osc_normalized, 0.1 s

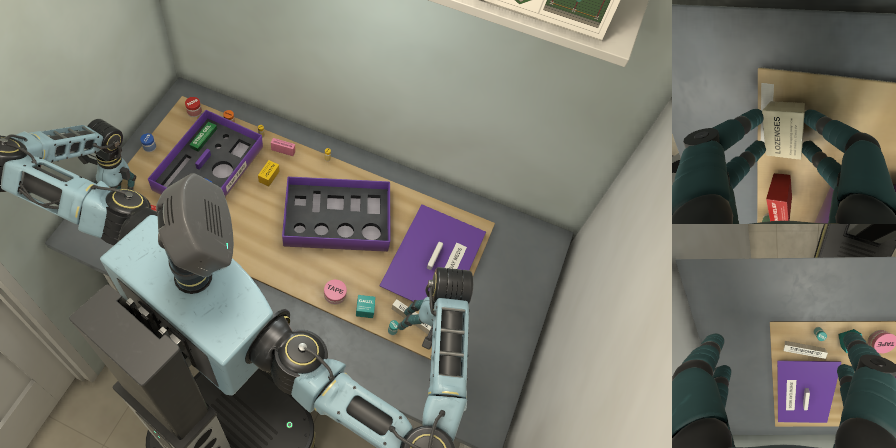R 352 -369 219, 0 0 -100, -25 97 0, 112, tips 19 -66 131, 19 66 131, -19 66 131, -19 -66 131. L 193 522 37, -16 -5 -99, 93 32 -17, 36, tips 18 26 131, 19 -27 131, -19 -27 131, -19 26 131. Base. Camera -223 -514 1555, 41 30 -86, 64 -77 3

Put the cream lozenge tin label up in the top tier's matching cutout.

[0.000, 0.000, 0.000, 0.000, 0.000, 0.000, -1.00, 0.000, 0.000, 0.000, 0.000, 0.000, 0.000, 0.000, 0.000, 0.000, 0.000, 0.000, 0.000, -0.001, -0.002, 0.005, 0.000, 0.000, 0.000, 0.64, 0.000, 0.000, 0.000, 0.000, 0.000, 0.000, 0.000, 0.006, -0.001, 0.000, 0.000, 0.000, 0.000, 0.000, 0.000]
